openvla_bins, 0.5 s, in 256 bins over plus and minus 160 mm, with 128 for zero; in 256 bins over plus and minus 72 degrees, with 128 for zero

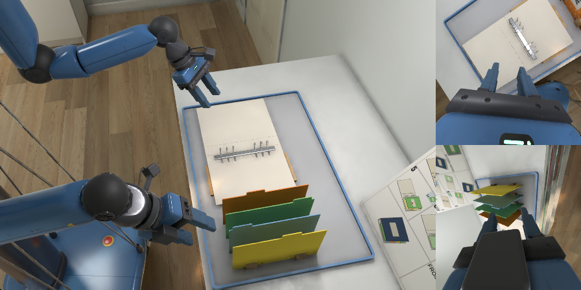R -40 175 755, 64 40 65, -74 54 40, 54. L -22 -133 1041, 50 65 58, -51 76 -41, 41. Camera 888, -3 -63 -78

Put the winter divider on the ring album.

146 128 147 62 93 60 65 156 170 151 139 166 155 72
